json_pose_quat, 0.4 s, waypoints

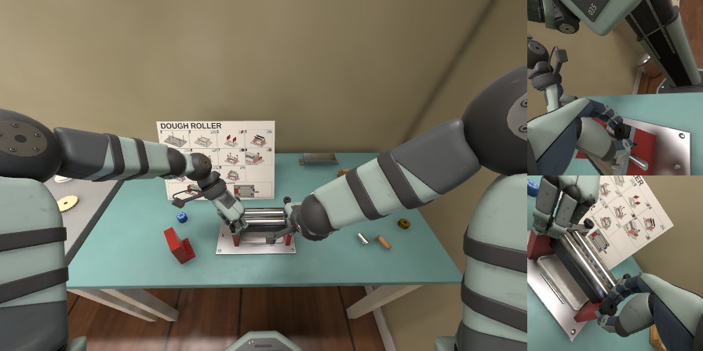R 421 -84 977, -2 -2 -100, 100 8 -2, 26, tips 12 20 104, 21 59 105, 5 58 105, -8 36 46. L 426 82 978, 1 -1 -100, 56 83 0, 26, tips 13 -20 104, 20 -59 106, 5 -59 105, -8 -35 48. Base. Camera 136 0 1481, 70 -1 -72, -2 -100 0
{"right": {"position": [0.421, -0.084, 0.977], "rotation": [0.001, -0.677, -0.736, 0.012], "gripper": 0.026, "thumb": [0.012, 0.020, 0.104], "index": [0.021, 0.059, 0.105], "middle": [0.005, 0.058, 0.105], "ring": [-0.008, 0.036, 0.046]}, "left": {"position": [0.426, 0.082, 0.978], "rotation": [0.006, 0.292, 0.957, -0.003], "gripper": 0.026, "thumb": [0.013, -0.020, 0.104], "index": [0.020, -0.059, 0.106], "middle": [0.005, -0.059, 0.105], "ring": [-0.008, -0.035, 0.048]}, "base": [0.000, 0.000, 0.000]}

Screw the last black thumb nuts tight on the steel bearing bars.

{"right": {"position": [0.422, -0.085, 0.976], "rotation": [0.000, -0.359, -0.933, 0.010], "gripper": 0.028, "thumb": [0.012, 0.018, 0.104], "middle": [0.006, 0.059, 0.105], "ring": [-0.008, 0.035, 0.051]}, "left": {"position": [0.425, 0.082, 0.978], "rotation": [0.004, -0.078, 0.997, 0.000], "gripper": 0.028, "thumb": [0.013, -0.019, 0.104], "index": [0.020, -0.061, 0.105], "ring": [-0.008, -0.034, 0.053]}}
